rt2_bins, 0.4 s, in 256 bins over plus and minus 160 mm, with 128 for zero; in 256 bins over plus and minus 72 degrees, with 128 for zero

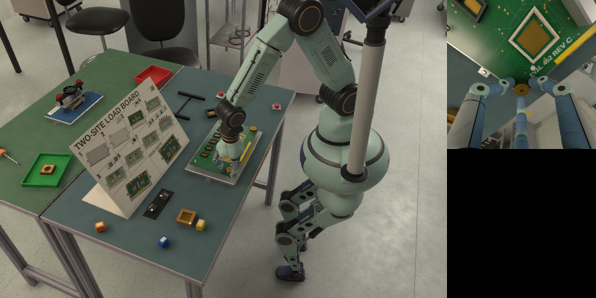R 322 241 49, -1 0 -100, -100 -3 1, 29, tips 0 -22 147, 20 11 147, -20 11 147. Base. Camera 160 1122 987, 15 -71 -68, -98 -21 1

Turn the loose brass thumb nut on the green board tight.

0 128 128 128 128 128 163 241 128 132 128 125 126 127 129 127 127 128 128 128
